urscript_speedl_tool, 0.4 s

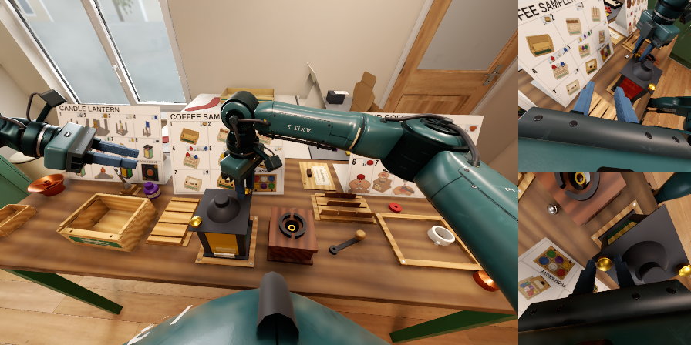R -35 332 315, -1 100 0, -50 -1 -87, 32. L -303 242 333, 76 55 34, 40 0 -92, 36. Base. Camera 500, 0 65 76, 100 0 0

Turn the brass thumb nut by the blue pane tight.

speedl(in_tool([0.000, 0.000, 0.002, 0.00, 0.00, -0.01]), a=5) # right
rq_move(255) # right
speedl(in_tool([0.000, 0.000, 0.000, 0.00, 0.00, 0.00]), a=5) # left
rq_move(173) # left
set_base([0.000, 0.000, 0.000])
